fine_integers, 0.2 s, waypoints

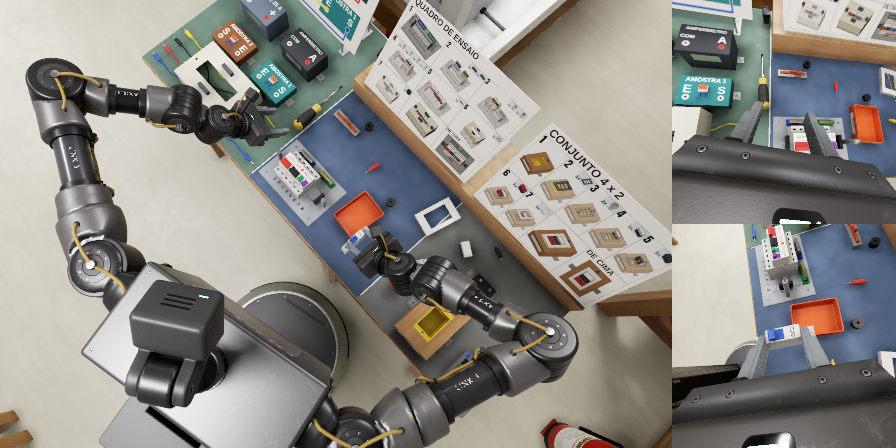R 422 -65 1023, 17 64 -75, 97 -26 0, 44. L 564 285 1059, 64 -30 -71, -43 -90 0, 58. Base. Camera 218 -131 2184, 17 12 -98, 55 -83 0
42194,-6487,102279,-20544,-15785,-7822,4419,56389,28515,105897,26898,-6015,11139,5765,0,0,0

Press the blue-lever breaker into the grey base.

44209,-1004,102380,-20544,-15782,-7879,3220,56368,28551,105873,26889,-6015,11137,5765,-2,-2,-1
